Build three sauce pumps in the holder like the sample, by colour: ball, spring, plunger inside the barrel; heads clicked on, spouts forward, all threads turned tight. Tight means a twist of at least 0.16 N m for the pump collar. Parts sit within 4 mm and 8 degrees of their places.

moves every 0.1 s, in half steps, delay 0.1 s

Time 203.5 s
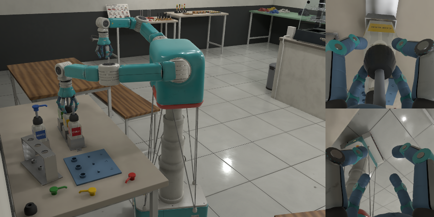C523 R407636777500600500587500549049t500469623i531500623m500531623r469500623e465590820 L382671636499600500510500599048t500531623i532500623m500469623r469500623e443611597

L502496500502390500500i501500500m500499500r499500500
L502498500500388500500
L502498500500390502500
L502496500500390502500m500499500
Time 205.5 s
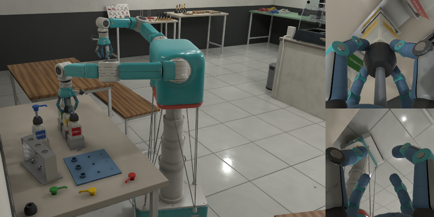C523 R407636777500600500587500549049t500469623i531500623m500531623r469500623e465590820 L382671636500600500550500413041t500528623i528500623m500473624r472500623e443608598

Lt500497499i495500498m500506498r505500499
Lt500490496i486500494m500514494r513500495
Lt500485493i479500490m500521490r520500491
Lt500488495i483500493m500517493r516500493
L502496500500502500500t500489496
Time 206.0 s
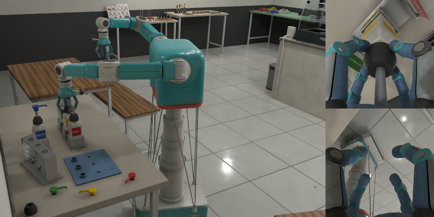C523 R407636777500600500587500549049t500469623i531500623m500531623r469500623e465590820 L382672636500600500550500413038t500526623i526500623m500475623r474500623e443608598

L502496500500524500500t500488495i482500492m500518492r518500492
L502496500500554500500t500486494i480500491m500521491r520500491
L502496500500580500500t500484494i477500490m500523490r522500490
L502496500500598500500
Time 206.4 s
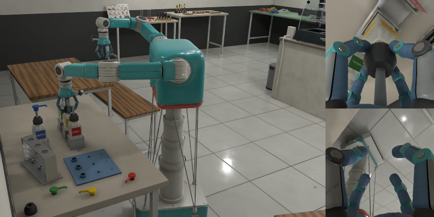C523 R407636777500600500587500549049t500469623i531500623m500531623r469500623e465590820 L382672636500600500532500405038t500526623i526500623m500475623r474500623e443608598

L502496500498608500500
L502496500498610500500i478500490m500523489
L502498502500610500500
L502498500500610500500
